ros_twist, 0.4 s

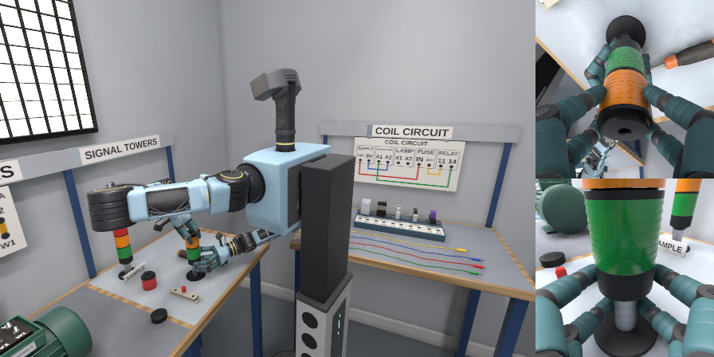R 356 172 52, 42 90 -13, 91 -42 0, 42, tips 19 -28 130, 19 30 130, -19 17 131, -19 -16 131. L 358 176 173, -8 -36 -93, 98 -21 -1, 31, tips 19 24 129, 19 -24 130, -19 -23 130, -19 23 130. Base. Camera -428 721 674, 58 -76 -29, -80 -61 -2

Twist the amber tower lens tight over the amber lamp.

right_twist: {linear: {x: 0.000, y: 0.000, z: 0.000}, angular: {x: 0.00, y: 0.00, z: 0.00}}
right_gripper: {position: 0.027}
right_thumb: {thumb_x: 0.000, thumb_y: 0.000, thumb_z: 0.000}
right_index: {index_x: 0.000, index_y: 0.000, index_z: 0.000}
right_middle: {middle_x: 0.000, middle_y: 0.000, middle_z: 0.000}
right_ring: {ring_x: 0.000, ring_y: 0.000, ring_z: 0.000}
left_twist: {linear: {x: 0.002, y: -0.002, z: -0.001}, angular: {x: 0.00, y: 0.00, z: -1.26}}
left_gripper: {position: 0.016}
left_thumb: {thumb_x: 0.000, thumb_y: 0.000, thumb_z: 0.000}
left_index: {index_x: 0.000, index_y: 0.000, index_z: 0.000}
left_middle: {middle_x: 0.000, middle_y: 0.000, middle_z: 0.000}
left_ring: {ring_x: 0.000, ring_y: 0.000, ring_z: 0.000}
cmd_vel: {linear: {x: 0.000, y: 0.000}, angular: {z: 0.000}}
